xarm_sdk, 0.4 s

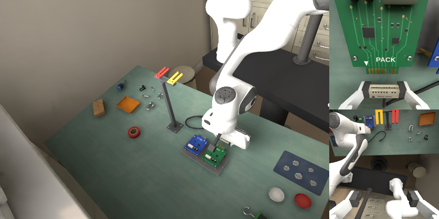R 447 -177 536, 7 10 -99, 16 -98 -9, 80. L 592 105 34, 0 0 -100, 20 -98 0, 45. Camera 962 443 837, -27 -62 -74, -78 59 -21
right.set_servo_cartesian([446.8, -177.3, 536.3, -175.1, -5.0, 8.8])
right.set_gripper_position(850)
left.set_servo_cartesian([592.2, 104.6, 34.1, 179.9, 0.2, 11.8])
left.set_gripper_position(474)

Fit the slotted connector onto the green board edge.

right.set_servo_cartesian([446.7, -177.3, 536.3, -175.1, -5.0, 8.8])
left.set_servo_cartesian([600.4, 108.4, 34.8, 180.2, -0.2, 11.8])
left.set_gripper_position(366)
